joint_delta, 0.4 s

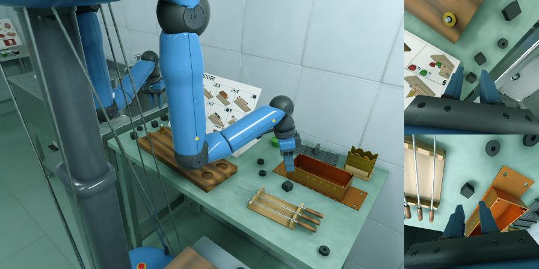R joints 21 -4 114 -8 -97 33, 412 -376 104, 14 -21 -97, 83 56 0, 30. L joints 14 -5 120 -1 -109 8, 402 301 130, 10 4 -99, -38 92 0, 33. Torso joints 830. Base. Camera -388 -679 704, 65 57 -51, 66 -75 0

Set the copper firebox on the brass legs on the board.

R531637330453493749500 B500500500
